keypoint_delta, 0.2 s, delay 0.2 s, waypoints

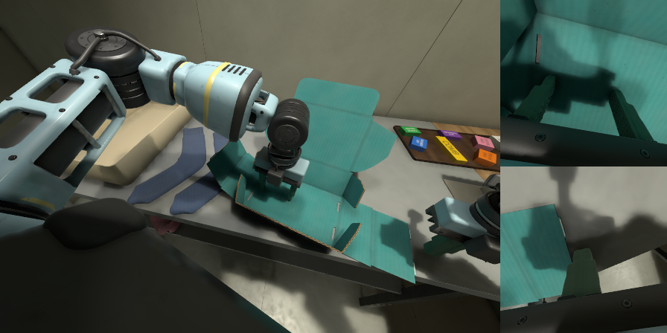R 368 356 108, 2 100 -1, 89 -2 -46, 0. L 71 376 263, 0 100 1, 88 0 -47, 69. Base. Head 30 47. Camera 1191, 0 73 68, 100 0 0

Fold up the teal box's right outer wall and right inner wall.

R500510505500500500500500500 L501513500502500497494499502 B500500500
